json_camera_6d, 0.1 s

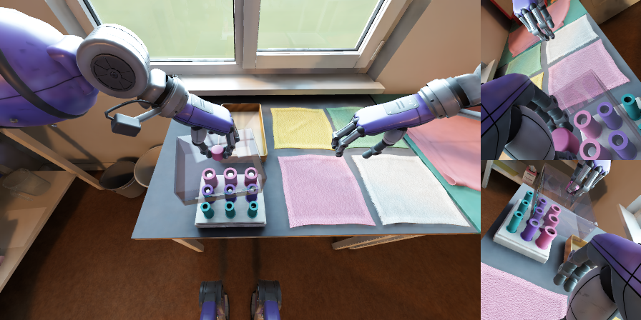R 265 -19 375, 0 57 82, -98 -16 12, 46, tips 15 17 125, 23 77 126, 6 77 125, -10 40 66. L -52 -19 370, -1 58 82, -98 17 -13, 21, tips 15 -27 124, 25 -62 126, 6 -64 125, -11 -43 56. Base. Head 0 55. Camera 495, 0 -57 -82
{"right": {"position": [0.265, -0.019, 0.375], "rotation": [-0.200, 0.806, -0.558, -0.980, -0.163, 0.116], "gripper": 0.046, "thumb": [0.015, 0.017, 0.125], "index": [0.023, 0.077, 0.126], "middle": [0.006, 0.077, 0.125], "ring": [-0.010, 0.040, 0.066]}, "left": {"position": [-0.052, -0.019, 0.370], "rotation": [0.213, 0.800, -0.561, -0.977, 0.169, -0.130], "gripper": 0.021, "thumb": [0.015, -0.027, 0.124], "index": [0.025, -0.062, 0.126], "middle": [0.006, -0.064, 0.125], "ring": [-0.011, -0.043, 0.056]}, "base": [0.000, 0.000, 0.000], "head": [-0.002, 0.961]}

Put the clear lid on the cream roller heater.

{"right": {"position": [0.265, -0.019, 0.375], "rotation": [-0.200, 0.806, -0.557, -0.980, -0.163, 0.116], "gripper": 0.045, "thumb": [0.015, 0.016, 0.125], "index": [0.023, 0.077, 0.126], "middle": [0.006, 0.076, 0.125], "ring": [-0.010, 0.041, 0.065]}, "left": {"position": [-0.040, 0.000, 0.355], "rotation": [0.101, 0.814, -0.572, -0.995, 0.082, -0.058], "gripper": 0.006, "thumb": [0.020, -0.057, 0.113], "index": [0.021, -0.045, 0.120], "middle": [0.005, -0.051, 0.119], "ring": [-0.011, -0.043, 0.056]}, "base": [0.000, 0.000, 0.000], "head": [-0.005, 0.960]}
